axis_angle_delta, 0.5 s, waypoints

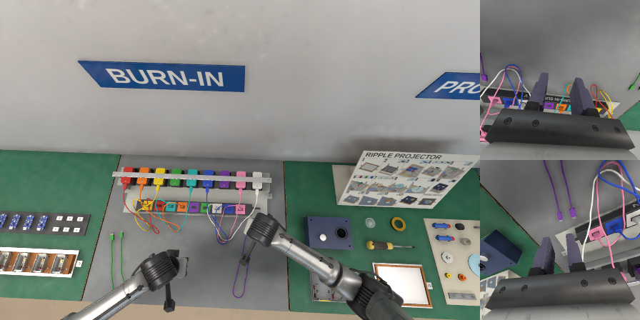R 245 -64 154, 0 0 -100, 35 94 0, 22. L 141 214 153, 0 0 -100, 5 100 0, 38. Base. Head 0 69. Camera 216 0 942, 36 0 -93, 0 -100 0

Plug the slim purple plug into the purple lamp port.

right position: -0.2 -0.2 -10.7; gripper: 3.3
base: 0.0 0.0 0.0
